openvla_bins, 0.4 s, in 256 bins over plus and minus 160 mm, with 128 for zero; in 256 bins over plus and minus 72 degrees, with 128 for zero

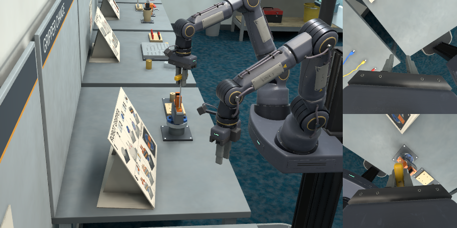R 40 -130 1778, -5 90 43, -78 -31 55, 17. L 163 138 1380, -5 90 44, 59 -33 73, 32. Base. Camera 921, 5 -90 -43

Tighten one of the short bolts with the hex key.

128 128 128 124 207 166 0 128 128 128 128 128 128 75 128 128 128
